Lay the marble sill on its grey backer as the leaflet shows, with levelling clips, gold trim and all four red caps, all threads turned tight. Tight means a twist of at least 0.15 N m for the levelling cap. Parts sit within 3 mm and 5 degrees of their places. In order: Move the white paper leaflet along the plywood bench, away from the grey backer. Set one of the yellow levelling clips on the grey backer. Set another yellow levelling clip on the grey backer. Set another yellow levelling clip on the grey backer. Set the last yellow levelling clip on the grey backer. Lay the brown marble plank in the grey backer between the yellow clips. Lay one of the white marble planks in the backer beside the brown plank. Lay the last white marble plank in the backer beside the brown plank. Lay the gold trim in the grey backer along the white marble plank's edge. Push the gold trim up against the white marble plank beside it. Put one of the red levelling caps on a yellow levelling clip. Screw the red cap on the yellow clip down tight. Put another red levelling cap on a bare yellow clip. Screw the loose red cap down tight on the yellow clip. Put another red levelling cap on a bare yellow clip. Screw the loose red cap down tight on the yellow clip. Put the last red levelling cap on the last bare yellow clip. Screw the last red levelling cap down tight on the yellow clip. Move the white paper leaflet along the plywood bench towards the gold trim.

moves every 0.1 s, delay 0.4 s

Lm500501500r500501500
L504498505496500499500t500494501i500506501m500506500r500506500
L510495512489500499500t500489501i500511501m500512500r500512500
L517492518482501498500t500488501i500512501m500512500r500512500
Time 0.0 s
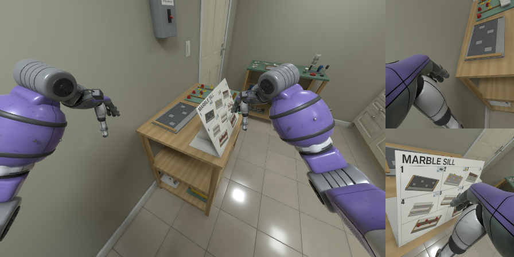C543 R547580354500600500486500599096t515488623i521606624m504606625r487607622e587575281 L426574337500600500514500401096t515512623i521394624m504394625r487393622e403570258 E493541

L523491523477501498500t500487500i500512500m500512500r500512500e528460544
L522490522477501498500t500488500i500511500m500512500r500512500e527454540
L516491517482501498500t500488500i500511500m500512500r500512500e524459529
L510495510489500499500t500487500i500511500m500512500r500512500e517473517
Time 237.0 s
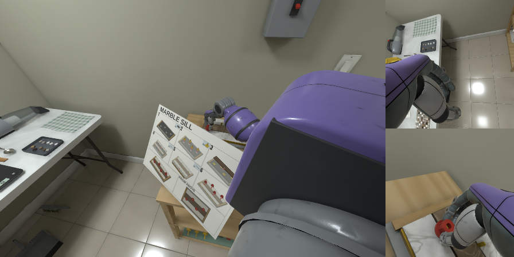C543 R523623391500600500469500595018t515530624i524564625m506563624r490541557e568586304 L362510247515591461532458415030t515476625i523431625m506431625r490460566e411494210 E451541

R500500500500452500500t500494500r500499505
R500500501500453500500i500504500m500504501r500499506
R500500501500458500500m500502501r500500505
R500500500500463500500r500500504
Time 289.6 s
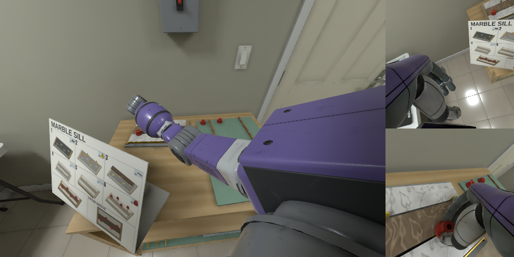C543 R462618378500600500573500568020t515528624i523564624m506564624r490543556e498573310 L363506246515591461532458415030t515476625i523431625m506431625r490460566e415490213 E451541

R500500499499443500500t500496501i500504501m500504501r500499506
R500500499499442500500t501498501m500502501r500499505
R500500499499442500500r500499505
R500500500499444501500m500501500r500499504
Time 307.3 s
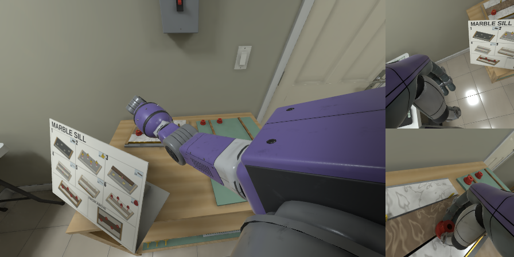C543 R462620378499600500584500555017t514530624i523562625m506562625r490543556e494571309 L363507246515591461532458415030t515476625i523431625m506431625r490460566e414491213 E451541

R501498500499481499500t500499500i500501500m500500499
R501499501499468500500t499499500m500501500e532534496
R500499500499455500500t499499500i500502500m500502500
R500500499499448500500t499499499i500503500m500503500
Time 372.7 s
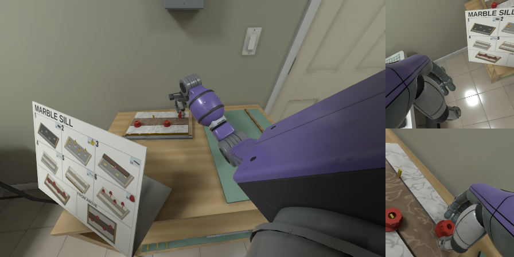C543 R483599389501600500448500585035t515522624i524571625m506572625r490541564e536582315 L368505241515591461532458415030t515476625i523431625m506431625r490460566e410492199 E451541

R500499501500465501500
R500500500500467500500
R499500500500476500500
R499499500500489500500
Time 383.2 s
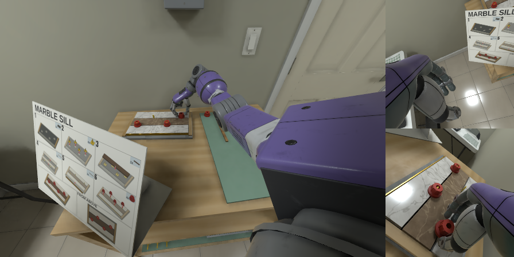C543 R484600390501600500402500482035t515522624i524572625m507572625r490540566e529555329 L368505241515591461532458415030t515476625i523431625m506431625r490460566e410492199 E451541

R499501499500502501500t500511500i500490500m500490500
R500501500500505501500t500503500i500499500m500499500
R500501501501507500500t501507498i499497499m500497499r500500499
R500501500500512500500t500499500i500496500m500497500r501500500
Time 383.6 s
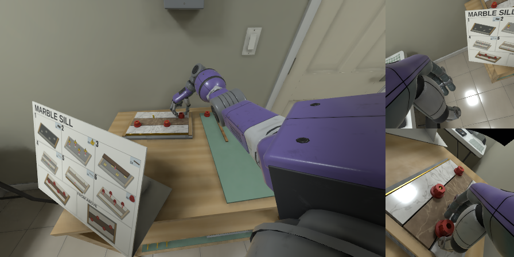C543 R484600390500600500402500478035t515522624i524572625m507572625r490540566e528553330 L368505241515591461532458415030t515476625i523431625m506431625r490460566e410492199 E451541

R500501500500519500500t500498500i500496500m500496500r500500501
R501501500500531500500i500502501m500496501r500500501
R501501500500542500500t500502500i500499500m499500500
R501501500500549500500t501508498i499496499m499498499r500500498e515536477
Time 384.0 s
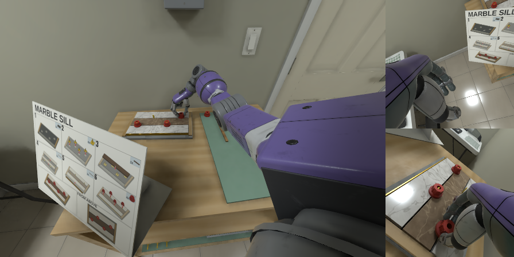C543 R483600390500600500401500484023t515529624i524567625m507567625r490540566e530557329 L368505241515591461532458415030t515476625i523431625m506431625r490460566e410492199 E451541

R500501500500552500500t501514497i499492498m499496498r500500497
R499501500500553500500t501513497m500494498
R499501500500553500500t501513497i499492498m500494498r500500497
R499501500500554500500r500500497
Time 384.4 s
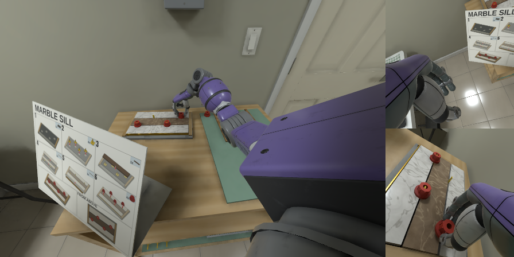C543 R484600390500600500404500528022t515527624i524565626m507563625r490540566e539571323 L368505241515591461532458415030t515476625i523431625m506431625r490460566e410492199 E451541

R499501500500554500500t502513496
R499501501500554500500r500500497
R500501501500553500500
R500501501499553499500
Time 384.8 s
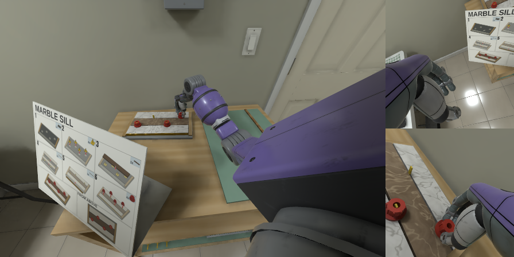C543 R484601390500600500451500587018t514530624i524563626m506562625r490540563e538582315 L368505241515591461532458415030t515476625i523431625m506431625r490460566e410492199 E451541

R499501501499554499500r500501497
R499501500500550499500
R500501500500544499500
R500500501499535499500t504515496r500501499e470458508
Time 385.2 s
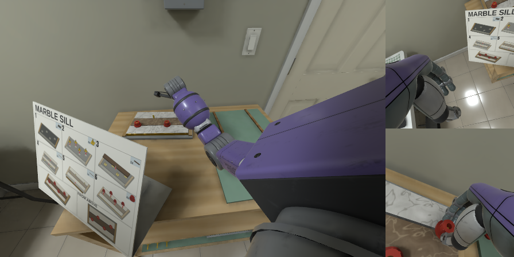C543 R484601390499600500518500598017t514529624i524562626m506562625r490540560e522582312 L368505241515591461532458415030t515476625i523431625m506431625r490460566e410492199 E451541

R500500500499518499500
hold
hold
hold
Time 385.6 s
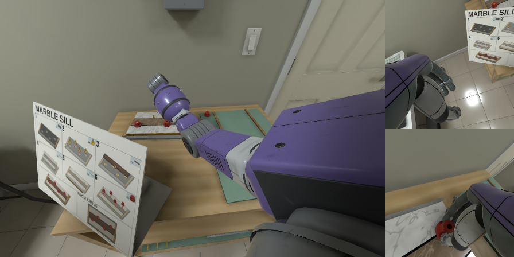C543 R484601390499600501581500559017t513529624i524562625m506562624r490541557e505568315 L368505241515591461532458415030t515476625i523431625m506431625r490460566e410492199 E451541

R500499500499498500500t502509498i499496499m500497499r500501500
R500498500499494500500t500501500i500499500m500499500r500501500
R500498501499482501500t500499500i500501500m500501500r500499500
R500498501500468501500t500499500i500502500m500501500r500499500
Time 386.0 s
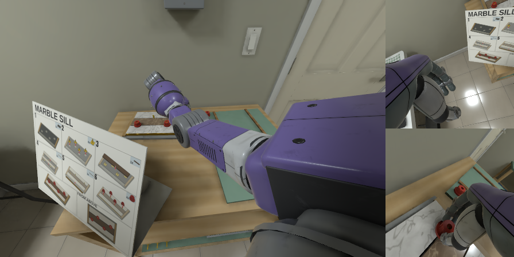C543 R484601390500600501593500538017t514529624i524562626m506562625r490542556e500562316 L368505241515591461532458415030t515476625i523431625m506431625r490460566e410492199 E451541

R500499500500455500500t500498500i500503500m500502500
R500501499500445500500t500498500i500503500m500503500
R500500499500441500500t500494500i500508500m500507500r500499503
R500500500500439501500t501496500m500507500r500499505
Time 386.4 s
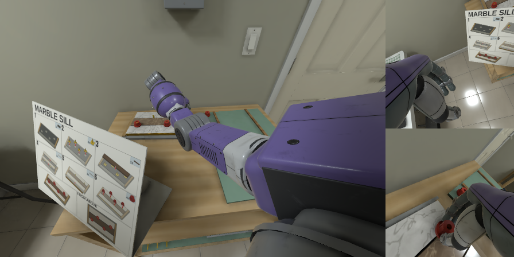C543 R484600390500600499587501549020t514528624i524562626m506563625r490543556e502566315 L368505241515591461532458415030t515476625i523431625m506431625r490460566e410492199 E451541

R500500500500441501500t501497500r500499507e545508504
R500500500500440501500r500499506
R500499500499441501500r500500504
R500499501499440501500r500500503
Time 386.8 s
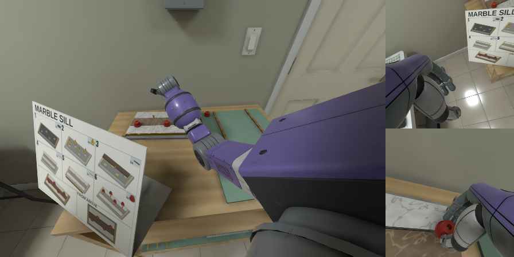C543 R484600390500600500529500596027t514525624i524567626m506566625r490542557e518582310 L368505241515591461532458415030t515476625i523431625m506431625r490460566e410492199 E451541

R500499501499440502500
R500499501499443502500
R500499501499452502500
R500499501499463502500
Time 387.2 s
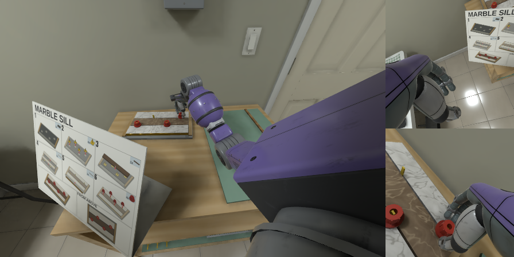C543 R483601389501600500444501583034t515522624i524572626m506571625r490540564e534582314 L368505241515591461532458415030t515476625i523431625m506431625r490460566e410492199 E451541

R501499501500469501500e477464516
R500499500500472500500
R499500498500483500500
hold
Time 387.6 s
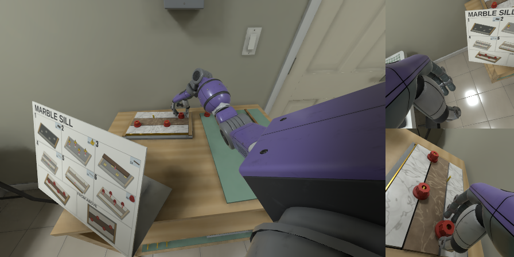C543 R483600390500600500401500516035t515522624i524572626m506571625r490540566e535569324 L368505241515591461532458415030t515476625i523431625m506431625r490460566e410492199 E451541

hold
hold
R500501501501501499500t500504500i500495500m500497500
R500501502501503499500t500510500i500489500m500491500
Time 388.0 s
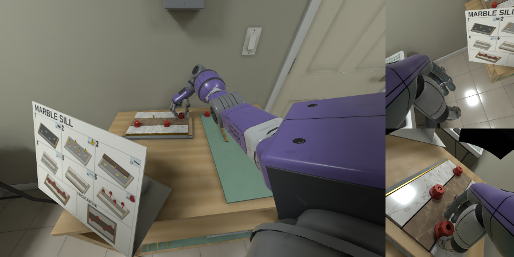C543 R483600390499600499402499478035t515522624i524572626m506571625r490540566e527554329 L368505241515591461532458415030t515476625i523431625m506431625r490460566e410492199 E451541

R500501501500505500500t501502500i500498500m500499500
R501501500500507500500t501507499i499496499m500497499r500500499
R501501500500511500500t500503500m500497500r500499500
R500501500500518500500i500499500r500499500
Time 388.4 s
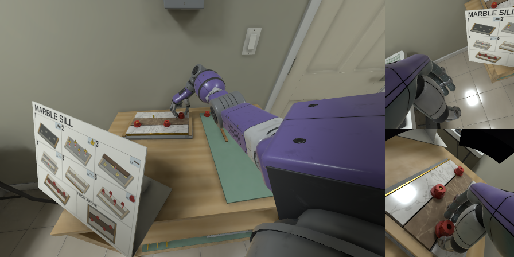C543 R484600390500600500402500478033t515523624i524571626m506571625r490540566e527555329 L368505241515591461532458415030t515476625i523431625m506431625r490460566e410492199 E451541

R500501500500531500500t500498500m500496500
R500501500500543500500t500501500i500499500m501500500r500501500
R500501500500549500500t501507498i499496499m500498499r500501499
R500501500501552500500t501513497i499494498m500496498r500500497e501533476
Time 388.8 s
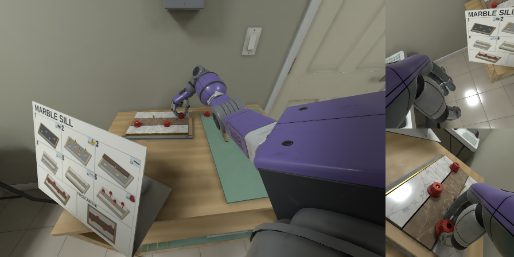C543 R484601390500600500401500487022t515529624i524566625m506567625r490540566e530560328 L368505241515591461532458415030t515476625i523431625m506431625r490460566e410492199 E451541

R499501500501553501500t502514496i499493498m499494498r500500497
R499501500500553501500t502514496i499492498m500495498r500500497
R499501500500554500500r500500497
R499501501500553500500m500498499r500500497
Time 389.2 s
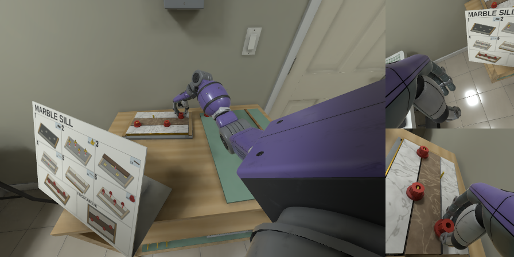C543 R484601390501600500411501545019t514530624i524565625m506563625r490540566e537576320 L368505241515591461532458415030t515476625i523431625m506431625r490460566e410492199 E451541

R498501501500553500500t503514496r500500497
R498501501500553499500
R499500502500553499500r500501497
R499500502500552499500
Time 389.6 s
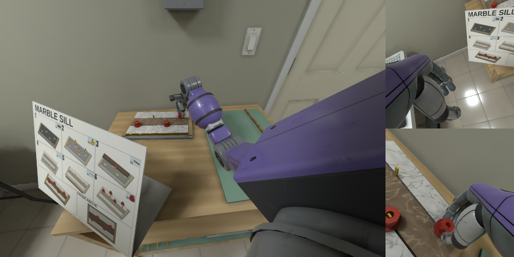C543 R484601390500600500460500592016t514531624i524564625m506560624r490540562e530585312 L368505241515591461532458415030t515476625i523431625m506431625r490460566e410492199 E451541

R499500502500548499500
R499500502500543499500t507515496r500501499
R500500502500536499500
R500500502500520499500
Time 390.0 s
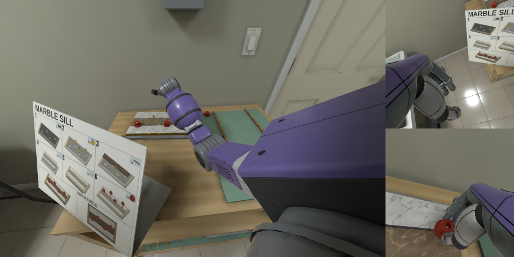C543 R484601390499600500547500588016t512530624i524563625m506560624r490540559e514581311 L368505241515591461532458415030t515476625i523431625m506431625r490460566e410492199 E451541

R500500502500507500500t508515496m500498500r500501499
hold
hold
R501499502499497500500t505510498i499496499m500499500
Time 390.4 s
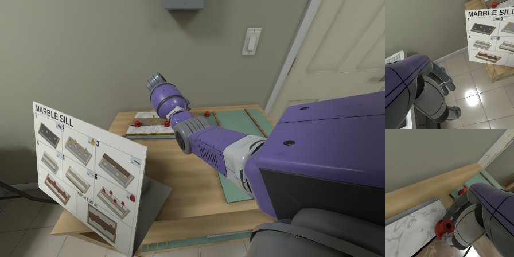C543 R484601390500600500590500543016t511530624i524563625m506560624r490542557e500565315 L368505241515591461532458415030t515476625i523431625m506431625r490460566e410492199 E451541

R500497503499493500500t501502500i500499500m500500499
R500498503499482500500t500499500i500501500m500501500
R500498502500468500500t500499500i500502500m500502500
R500499500500457500500t501499499i500503500m500502500
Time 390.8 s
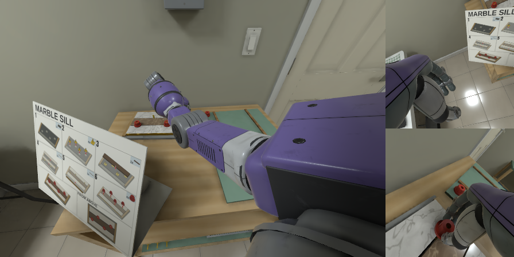C543 R484601390500600501593500537016t512530624i524563625m506560624r490543556e499562316 L368505241515591461532458415030t515476625i523431625m506431625r490460566e410492199 E451541

R500499500499451500500t500499499i500503500m500503500
R500499500499450500500t501494500i500507500m500507500r500499503e539527494
R500500500500448500500t502494500m500507501r500498506
R500500500500447500500m501506501r500498508
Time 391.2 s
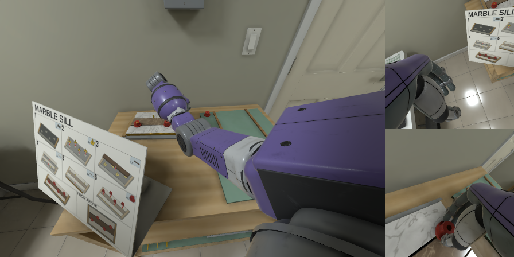C543 R484601390500600500584500554020t511527625i524563625m506562624r490543556e504571313 L368505241515591461532458415030t515476625i523431625m506431625r490460566e410492199 E451541

R500500500499448501500t502499500
R500500500499449501500r500500504
R500499500500449501500m500501500r500500502
R500499501500449501500r500500502
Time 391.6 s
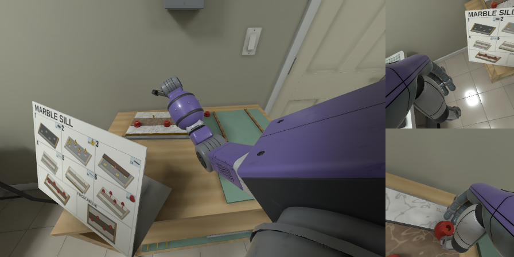C543 R484601390501600500519500598031t513523624i524570625m506568625r490542559e519583310 L368505241515591461532458415030t515476625i523431625m506431625r490460566e410492199 E451541

R500500501499449501500
R500499501499448501500
R500499500499450501500
R500499500499457501500
